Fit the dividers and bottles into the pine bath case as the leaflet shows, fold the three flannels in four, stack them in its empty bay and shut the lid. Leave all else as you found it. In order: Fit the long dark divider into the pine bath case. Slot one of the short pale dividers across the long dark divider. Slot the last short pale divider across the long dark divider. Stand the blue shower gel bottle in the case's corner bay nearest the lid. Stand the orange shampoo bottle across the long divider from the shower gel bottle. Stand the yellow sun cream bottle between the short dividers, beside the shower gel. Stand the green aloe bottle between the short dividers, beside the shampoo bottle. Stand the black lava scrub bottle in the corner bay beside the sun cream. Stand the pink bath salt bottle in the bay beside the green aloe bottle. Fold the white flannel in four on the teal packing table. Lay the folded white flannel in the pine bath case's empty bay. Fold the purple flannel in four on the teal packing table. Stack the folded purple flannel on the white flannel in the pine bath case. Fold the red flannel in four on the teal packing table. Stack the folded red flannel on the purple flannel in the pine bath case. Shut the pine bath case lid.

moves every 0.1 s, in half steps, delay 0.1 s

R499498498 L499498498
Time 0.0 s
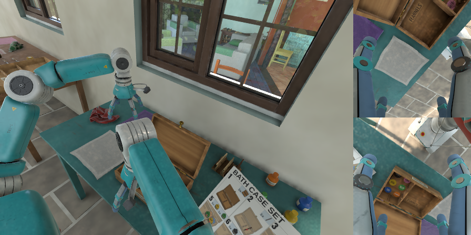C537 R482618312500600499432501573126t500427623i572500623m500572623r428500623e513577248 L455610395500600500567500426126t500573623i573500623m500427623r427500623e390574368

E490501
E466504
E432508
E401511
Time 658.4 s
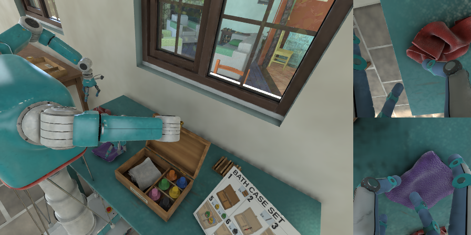C537 R432688410475596514417472548022t500469623i573500623m500504621r427500623e498603365 L369664505499600500600501497045t500529623i595500610m500471623r404500608e313565493

R496522501
R498512499
hold
R498498499
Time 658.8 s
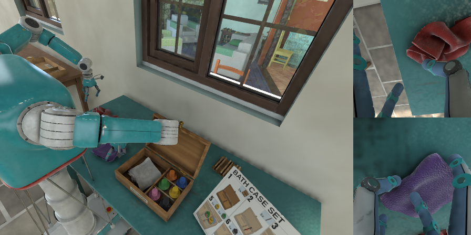C537 R431693410474596515417470547022t500469623i573500623m500504621r427500623e497608365 L369664505499600500600501497045t500529623i595500610m500471623r404500608e313565493

hold
hold
R500498500
R500502500e498496506
R501506498
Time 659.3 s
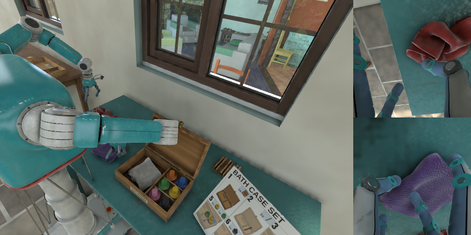C537 R431693411475596515417471547022t500469623i573500623m500504621r427500623e497608365 L369664505499600500600501497045t500529623i595500610m500471623r404500608e313565493

R499506497
R499508497
R498508499
R498508499
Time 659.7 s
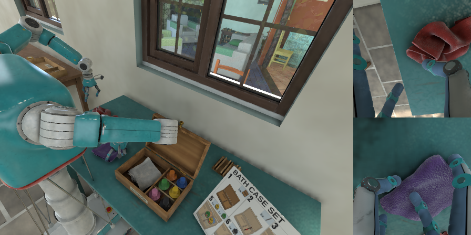C537 R431695410475596515417471547022t500469623i573500623m500504621r427500623e496608365 L369664505499600500600501497045t500529623i595500610m500471623r404500608e313564494

R498508499
R501506498
R501504498
hold
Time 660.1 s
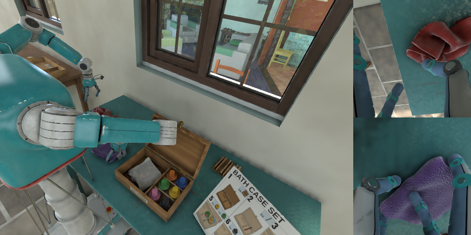C537 R431697411474596515417470547021t500469623i573500623m500503621r427500623e496609366 L369664505499600500600501497045t500529623i595500610m500471623r404500608e313564494

hold
hold
hold
Rt500508502
Rt500507503
